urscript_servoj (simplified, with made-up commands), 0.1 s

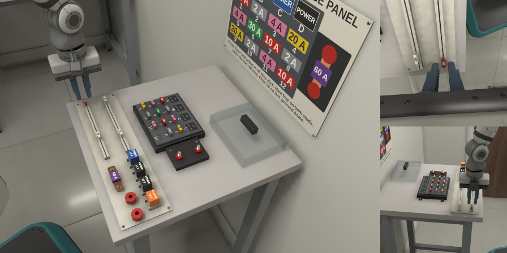R joints -6 25 133 0 22 115, 436 40 49, 0 0 -100, -95 33 0, 15. Torso joints 485. Camera 153 -598 626, 51 46 -73, 70 -71 5
servoj([-0.1061, 0.4280, 2.3180, -0.0040, 0.3926, 2.0124])
rq_move(219)
set_torso([0.485])

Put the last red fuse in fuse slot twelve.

servoj([-0.1053, 0.4415, 2.3183, -0.0005, 0.3788, 2.0085])
